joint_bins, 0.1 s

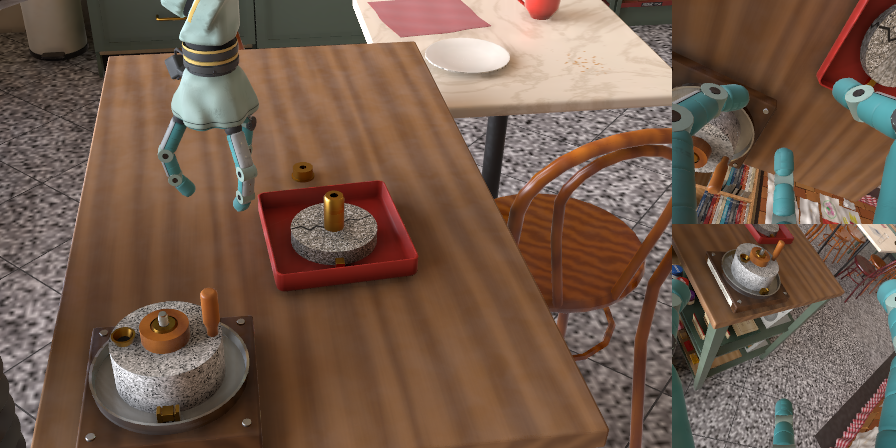R joints 13 60 38 116 -97 108 -150, 382 -359 1126, 49 78 -39, 85 -52 1, 142, tips 0 -82 147, 71 41 147, -71 41 147. L joints 106 29 -94 88 142 -115 -9, 533 141 1034, 0 0 -100, 28 96 0, 71, tips 0 50 147, 34 -19 147, -37 -21 147. Torso joints 328. Base. Camera 789 -715 1589, -11 81 -57, 99 14 0

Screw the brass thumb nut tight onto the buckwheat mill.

128 128 128 128 128 128 128 255 128 128 128 128 128 128 128 128 128 124 138 129 128 125 126 119 97 128 123 128 129 128 128 130 129 128 128 128 128 128
